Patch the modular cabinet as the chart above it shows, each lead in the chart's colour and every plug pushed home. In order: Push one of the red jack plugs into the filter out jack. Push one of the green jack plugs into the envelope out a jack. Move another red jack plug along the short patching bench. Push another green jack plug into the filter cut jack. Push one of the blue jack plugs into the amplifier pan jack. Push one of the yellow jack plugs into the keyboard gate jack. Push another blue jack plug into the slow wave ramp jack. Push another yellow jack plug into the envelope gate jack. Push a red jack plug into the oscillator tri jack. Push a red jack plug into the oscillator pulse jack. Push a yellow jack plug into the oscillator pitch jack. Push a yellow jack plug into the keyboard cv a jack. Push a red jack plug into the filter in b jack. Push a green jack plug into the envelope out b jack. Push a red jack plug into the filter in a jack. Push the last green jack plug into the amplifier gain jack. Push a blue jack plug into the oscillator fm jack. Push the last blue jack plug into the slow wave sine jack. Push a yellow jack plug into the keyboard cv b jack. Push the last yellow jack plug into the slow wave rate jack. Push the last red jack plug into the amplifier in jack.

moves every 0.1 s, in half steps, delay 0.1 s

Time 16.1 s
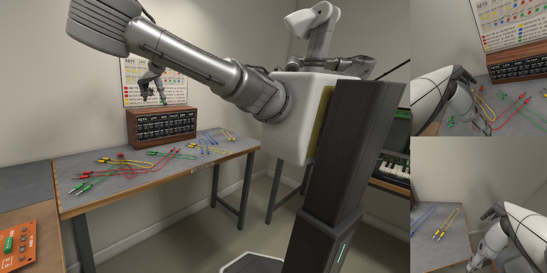C518 R604530555475597498491500600073t509490633i517612634m507547580r489543572e702480502 L445530451513597522588500452073t509510633i516388634m506453581r489456572e453481340

hold
hold
L501498498
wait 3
B506504503
B516512508
B528522515
L486506503500500500500 B538530520
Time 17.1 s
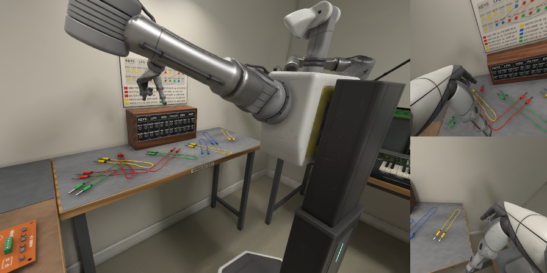C518 R601530556474596498490500600073t509490633i517612634m507547580r489543572e698480505 L443529450512597523588500453073t509510633i516388634m506453581r489456572e451481340

B545536523
B548538525
B546536524
L509494495 B541532522
B533525517
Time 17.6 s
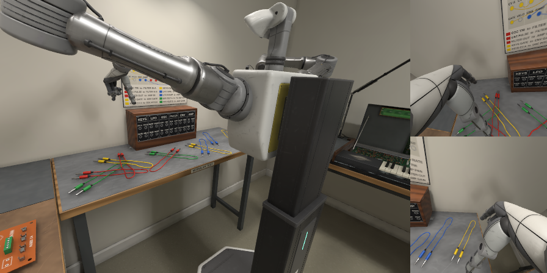C518 R558530565475597495482500598073t509490633i517612634m507547580r489543572e662480522 L409531447510597524592500460073t509510633i516388634m506453581r489456572e429481337

B522517512
hold
hold
hold
hold
